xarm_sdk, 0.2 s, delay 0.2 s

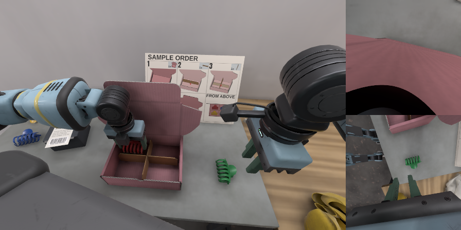R 373 -94 1038, 1 0 -100, 97 24 1, 25. L 390 252 901, 4 1 -100, 26 -97 0, 76. Base. Head 19 46. Camera 178 26 1340, 66 22 -72, 32 -95 0
right.set_servo_cartesian([373.2, -94.4, 1037.5, 179.4, -0.1, 104.1])
right.set_gripper_position(195)
left.set_servo_cartesian([389.5, 251.6, 900.6, 179.9, -2.6, 15.0])
left.set_gripper_position(584)
base.move(0.0, 0.0, 0.0)
head.move(18.8, 45.9)

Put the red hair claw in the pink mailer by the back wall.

right.set_servo_cartesian([373.1, -94.4, 1037.4, 179.4, -0.1, 104.1])
left.set_servo_cartesian([389.6, 251.9, 868.9, 179.8, -2.7, 15.0])
left.set_gripper_position(700)
base.move(-0.1, 0.1, 0.0)
